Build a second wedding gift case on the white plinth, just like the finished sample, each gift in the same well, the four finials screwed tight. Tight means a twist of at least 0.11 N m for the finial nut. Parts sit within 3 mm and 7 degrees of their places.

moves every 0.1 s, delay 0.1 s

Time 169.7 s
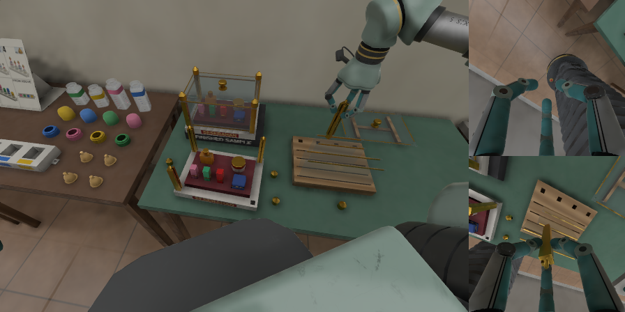C552 R577591360501600501595500467016t500483646i512507646m485508646e622536307 L397588264500600500547500588035t500525646i521487647m478487647e358537206

R447501460500559501500
R447503461501558501500
R448507461501558501500
R449513462501557501500
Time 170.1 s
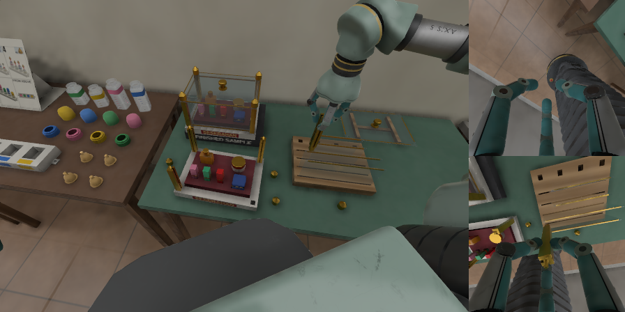C552 R560592349501600501557500418016t500483646i513507646m486508646e619537311 L397588264500600500547500588035t500525646i521487647m478487647e358537206

R450518462500556501500
R451523462500556501500i488494494m513489492e469510529
R450525462500556501500t500512494i488497494m513488491
R450526462501556500500
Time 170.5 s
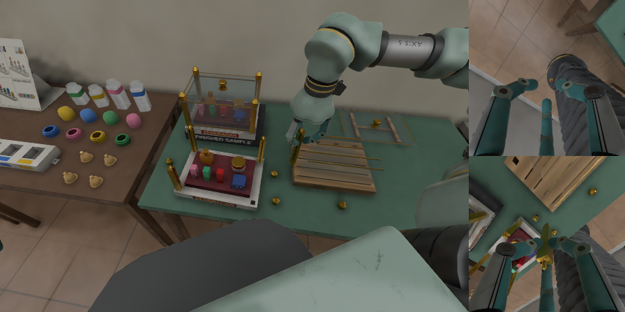C552 R544597337502600502501502400015t500483646i512504645m486508646e611539319 L397588264500600500547500588035t500525646i521487647m478487647e358537206

R450526462501556501500
R451526463501554501500
R456524467501549501500
R463522472501541501500i489497495m514487491
